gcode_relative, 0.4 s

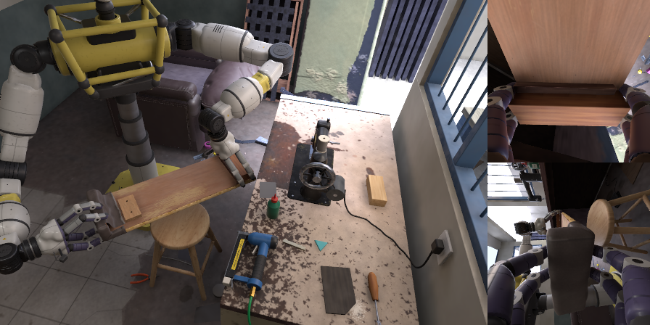R 643 -268 652, -21 97 -13, 2 -13 -99, 82, tips 29 -49 234, 29 58 235, -29 58 235, -29 -52 235. L 566 384 648, -3 35 -94, -100 -8 1, 202, tips 30 123 231, 29 -122 231, -29 -120 230, -29 122 229. Camera 1637 -139 1797, -64 34 -69, 44 90 3

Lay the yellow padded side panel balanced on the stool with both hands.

T1 G91 G1 X33.5 Y-9.8 Z-86.5 A-0.1 B-0.3 C-0.3 S66.8
T2 G91 G1 X39.7 Y-9.7 Z-86.1 A0.1 B-0.1 C-0.3 S201.7
T2 M100 (thumb) -0.2 -1.1 0.1
T2 M100 (index) 0.0 1.0 0.9
